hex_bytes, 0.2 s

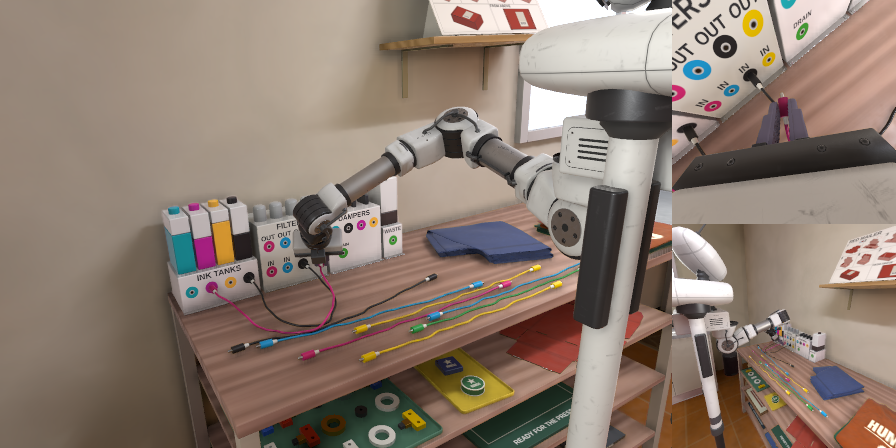R -62 442 1085, 1 74 68, 100 -1 0, 13. Base. Camera 532, -2 31 95, 100 6 0

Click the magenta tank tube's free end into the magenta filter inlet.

7C36AE7E29308086A5FFF800800800
